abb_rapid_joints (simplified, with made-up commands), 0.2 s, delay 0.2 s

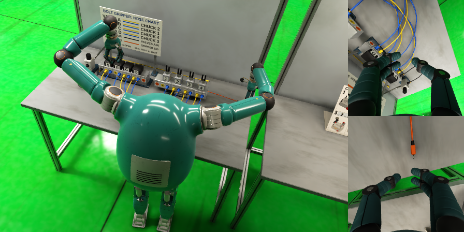R joints 68 77 -56 71 88 -89 32, 506 -499 86, -2 -4 -100, 92 -39 0, 22, tips 0 -20 145, 12 19 147, -12 19 147. L joints 90 90 -48 108 113 -110 2, 380 335 312, 0 -1 -100, -71 70 -1, 22, tips 0 21 145, 12 -19 147, -12 -19 147. Torso joints 475. Base. Camera -901 -123 1293, 69 4 -73, 15 -99 8
T_ROB_R: MoveAbsJ [67.7,76.7,-56.0,71.3,87.7,-88.7,32.4], v10, fine, tool0;
T_ROB_R: g_MoveTo 21.7;
T_ROB_R: Set_thumb [0.0,-20.1,145.2];
T_ROB_R: Set_index [11.5,18.7,146.9];
T_ROB_R: Set_middle [-11.5,18.7,147.0];
T_ROB_L: MoveAbsJ [89.9,89.7,-47.5,108.4,112.8,-109.9,2.0], v10, fine, tool0;
T_ROB_L: g_MoveTo 22.4;
T_ROB_L: Set_thumb [0.0,20.5,145.3];
T_ROB_L: Set_index [11.5,-18.6,146.7];
T_ROB_L: Set_middle [-11.5,-19.2,146.6];
Set_torso [475.1];
Set_base [0.0,0.0,0.0];

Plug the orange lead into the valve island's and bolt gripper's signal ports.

T_ROB_R: MoveAbsJ [72.0,69.4,-55.7,62.5,86.7,-90.0,26.4], v200, fine, tool0;
T_ROB_R: g_MoveTo 22.9;
T_ROB_R: Set_thumb [0.0,-21.5,145.5];
T_ROB_R: Set_index [11.5,19.8,147.0];
T_ROB_R: Set_middle [-11.5,19.7,147.2];
T_ROB_L: MoveAbsJ [89.9,89.8,-47.5,108.6,112.8,-109.9,2.1], v10, fine, tool0;
T_ROB_L: g_MoveTo 22.6;
T_ROB_L: Set_thumb [0.0,21.3,145.9];
T_ROB_L: Set_index [11.5,-18.5,146.8];
T_ROB_L: Set_middle [-11.5,-19.1,147.0];
